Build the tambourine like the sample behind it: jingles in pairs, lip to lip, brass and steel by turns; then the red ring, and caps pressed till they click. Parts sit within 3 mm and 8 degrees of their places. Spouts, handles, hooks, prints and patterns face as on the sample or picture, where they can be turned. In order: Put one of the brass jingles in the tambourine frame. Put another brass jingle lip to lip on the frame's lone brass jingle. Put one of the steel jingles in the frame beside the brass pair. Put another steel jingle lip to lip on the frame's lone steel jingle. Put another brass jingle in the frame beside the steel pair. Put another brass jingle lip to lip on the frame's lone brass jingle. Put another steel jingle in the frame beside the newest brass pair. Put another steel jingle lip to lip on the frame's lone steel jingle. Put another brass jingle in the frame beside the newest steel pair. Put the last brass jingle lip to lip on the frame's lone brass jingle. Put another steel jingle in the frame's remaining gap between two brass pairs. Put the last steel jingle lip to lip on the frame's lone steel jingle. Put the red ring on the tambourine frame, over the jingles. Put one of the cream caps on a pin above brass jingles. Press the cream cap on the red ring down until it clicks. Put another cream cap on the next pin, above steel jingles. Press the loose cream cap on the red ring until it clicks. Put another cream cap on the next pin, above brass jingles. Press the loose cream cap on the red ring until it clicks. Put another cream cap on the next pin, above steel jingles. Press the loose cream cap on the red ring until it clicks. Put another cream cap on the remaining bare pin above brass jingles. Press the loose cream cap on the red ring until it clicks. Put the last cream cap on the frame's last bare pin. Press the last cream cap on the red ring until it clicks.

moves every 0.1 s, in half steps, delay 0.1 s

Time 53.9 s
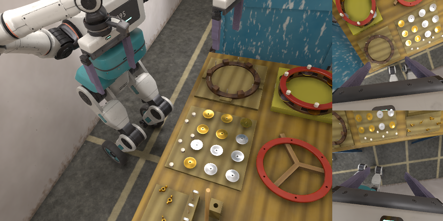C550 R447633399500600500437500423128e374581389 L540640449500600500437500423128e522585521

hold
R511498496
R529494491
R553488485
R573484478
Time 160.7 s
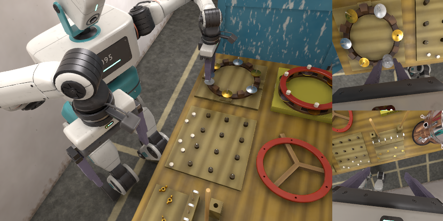C550 R461627322500600500430500428128e388577331 L527689455500600500462500408042e518629529

L501516502
L500524500
L500530500
L500528500
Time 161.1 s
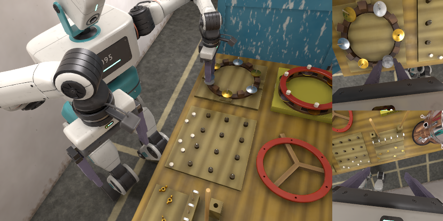C550 R461627322500600500430500428128e388577331 L528694455500600500462500408042e517630530

L500524500
L500516500
L500506500
hold
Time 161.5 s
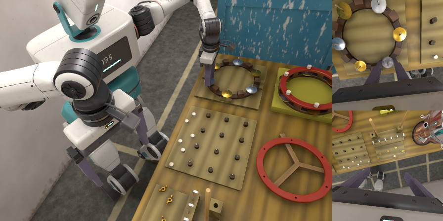C550 R461627322500600500430500428128e388577331 L528698455500600500462500408042e517630530

hold
hold
L500500500500500500508
hold
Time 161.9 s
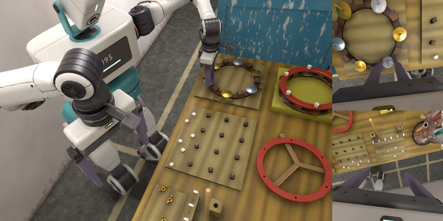C550 R461627322500600500430500428128e388577331 L527698455500600500462500408042e517630530

hold
hold
hold
hold
L500478500
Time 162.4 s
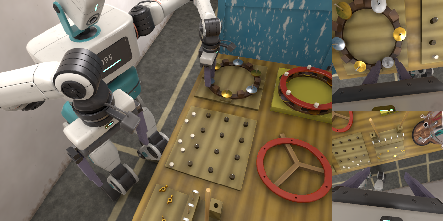C550 R461627322500600500430500428128e388577331 L527698455500600500462500408050e517630530

L501454497
L508444482500496500500
L517448461500490500500
L528472435500478500500
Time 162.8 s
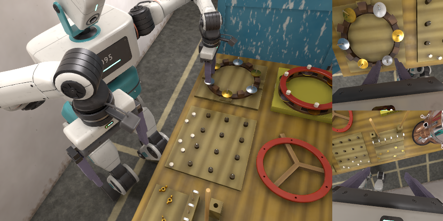C550 R461627322500600500430500428128e388577331 L529689453500600500464500407050e521628526

L537496414500468500491e558464418
L541506404500464500500e555458408
L542506402499462498500
L542508402499462498500
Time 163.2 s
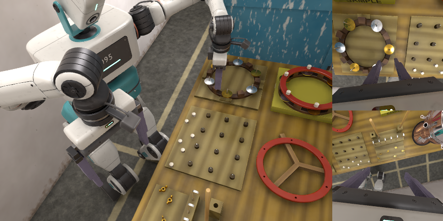C550 R461627322500600500430500428128e388577331 L537687434500600501487501401041e533620506

L542508402500464500500
L544508401497464499500
L544508401497464499500
L544508401499464498500
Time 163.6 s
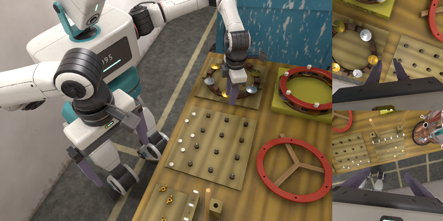C550 R461627322500600500430500428128e388577331 L546689413499600501514501401041e539617484

L544508401499462498500e503494398
L544508401498462496500e496498397
L545508403498464496500e489504397
L545508403497464499500e481512394
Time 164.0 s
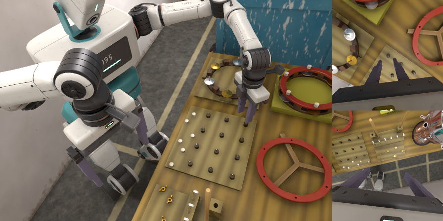C550 R461627322500600500430500428128e388577331 L555690391500600501541501409041e538617461

L544508405497464499500e471514388
L539510417499464498500
L532510430500466496500
L522516454498478496500
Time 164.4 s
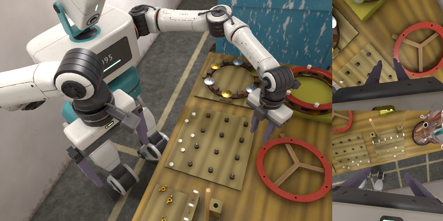C550 R461627322500600500430500428128e388577331 L563692372499600501564501423041e530621437

L513522474
L510518490
hold
L503500501
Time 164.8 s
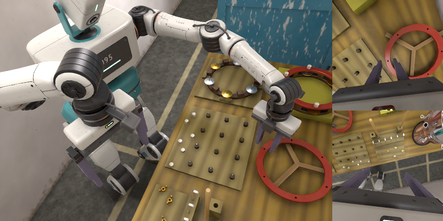C550 R461627322500600500430500428128e388577331 L565695367500600500569500427041e526624431

hold
hold
hold
L500512504
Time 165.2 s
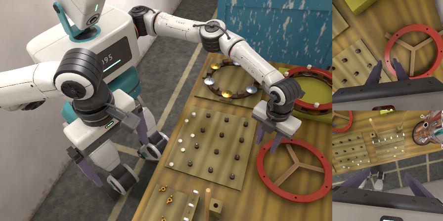C550 R461627322500600500430500428128e388577331 L565695367500600500569500427041e527624431

L500524509
L501530506
L501526502
L500516500
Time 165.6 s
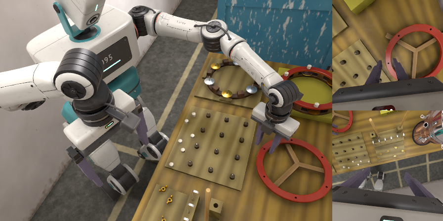C550 R461627322500600500430500428128e388577331 L565700368500600500569500427041e528626433

hold
hold
L499500498500500500468
hold
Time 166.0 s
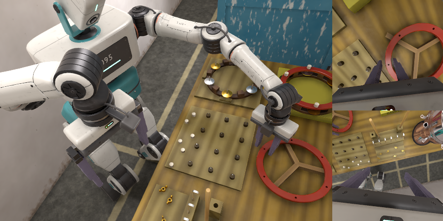C550 R461627322500600500430500428128e388577331 L566701368500600500569500427041e528627433

hold
hold
hold
hold
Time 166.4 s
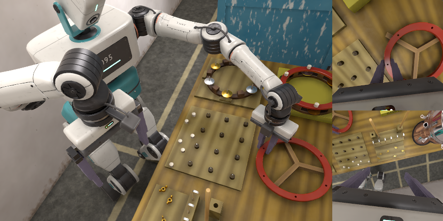C550 R461627322500600500430500428128e388577331 L565701368500600500569500427022e528627433

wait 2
L501478502
L501454502
L500436500
L497434504
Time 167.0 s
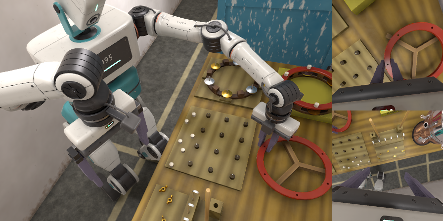C550 R461627322500600500430500428128e388577331 L565695368500600500569500427022e528623433

L495440521
L491452542500502500500
L486474567500504500500
L479492587
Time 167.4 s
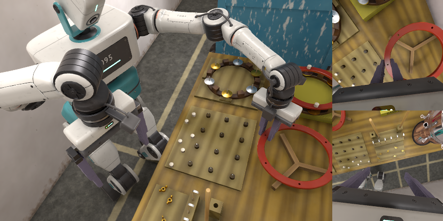C550 R461627322500600500430500428128e388577331 L564683374501600500568499427022e533616446

L475500600501504502500
L473502604501504502500
L474504606501504502500
L474504607501504502500
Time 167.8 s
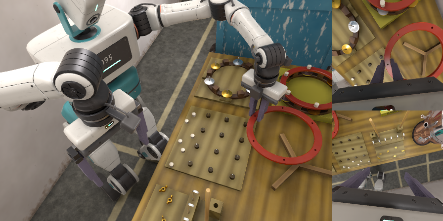C550 R461627322500600500430500428128e388577331 L559683396501600500566499425022e539614472

L474504607501504502500e495502608
L474502607501504502500
L474502607501504502500
L474504607503504501500
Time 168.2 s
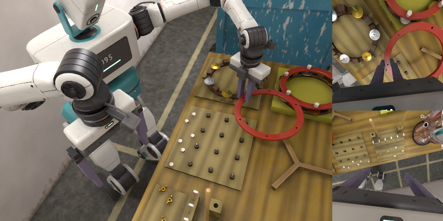C550 R461627322500600500430500428128e388577331 L553684419501600499564499423022e536616496

L476502607503506501500
L476502607
L476502607501504502500
L476502607500504500500
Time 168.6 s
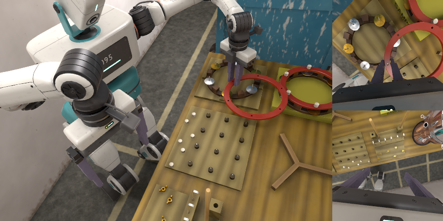C550 R461627322500600500430500428128e388577331 L548684442501600500561499421022e527623517

L474504607501504502500
L474504606503504501500
L478502601503504501500
L480502593501504502500e426550556
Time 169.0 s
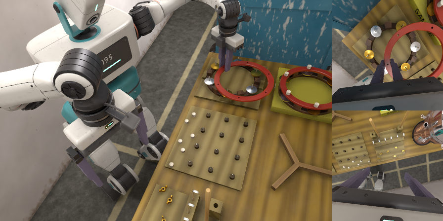C550 R461627322500600500430500428128e388577331 L542685465501600500558499419022e511633535

L483504573500504500500e441542537
L488506550502504499500e457520526
L492514532e474502514
L497518515e480496513
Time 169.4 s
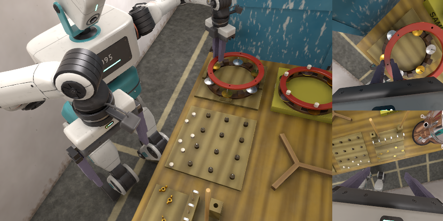C550 R461627322500600500430500428128e388577331 L539686479501600500556500417022e501638541

L499514507
hold
hold
hold
L500500500
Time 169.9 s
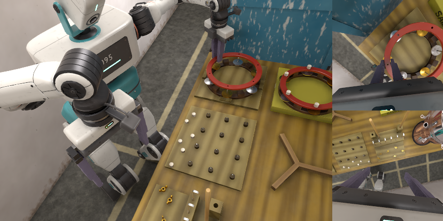C550 R461627322500600500430500428128e388577331 L539688480500600500556500417022e500638542

L500502500
L500504500
L500508500
L500510500
L500510500
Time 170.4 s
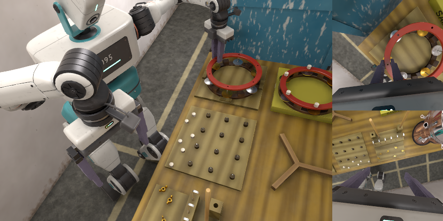C550 R461627322500600500430500428128e388577331 L539690480500600500556500417022e499638542

L502512499
L500512500
L500510500
L500510500
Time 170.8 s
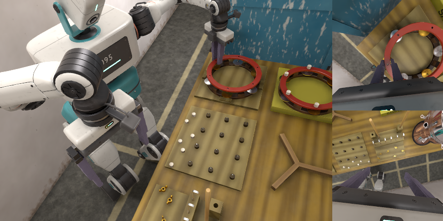C550 R461627322500600500430500428128e388577331 L539692480500600500556500417022e499638543

L500510500
L500510500
hold
hold
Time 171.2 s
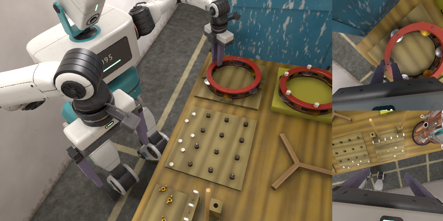C550 R461627322500600500430500428128e388577331 L539695480500600500556500417022e498637543

L500500500497500499512
L500500500498500501500
L500500500500500500500
hold
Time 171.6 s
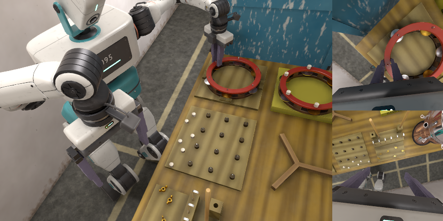C550 R461627322500600500430500428128e388577331 L539695480500600500556500417028e498637543

hold
hold
L500478500
L498458496500502500500
